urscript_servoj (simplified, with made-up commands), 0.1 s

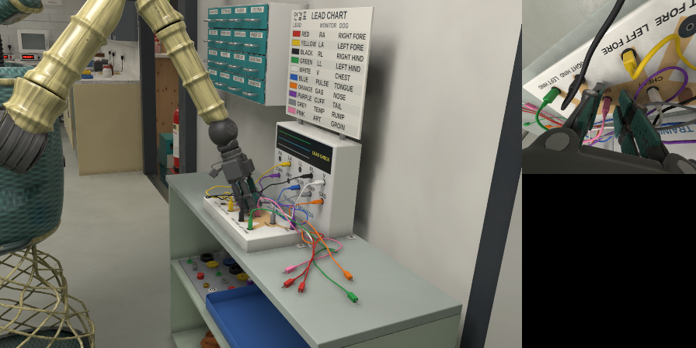R joints 146 -10 -11 123 -19 -9 65, 677 -325 833, 27 -30 -92, 74 67 0, 27. Torso joints 496. Base. Camera 55 -1498 1328, 47 84 -29, 88 -48 4
servoj([2.5541, -0.1726, -0.1873, 2.1398, -0.3383, -0.1541, 1.1383])
rq_move(194)
set_torso([0.496])
set_base([0.000, 0.000, 0.0000])

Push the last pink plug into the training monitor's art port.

servoj([2.5595, -0.1690, -0.1858, 2.1369, -0.3386, -0.1627, 1.1348])
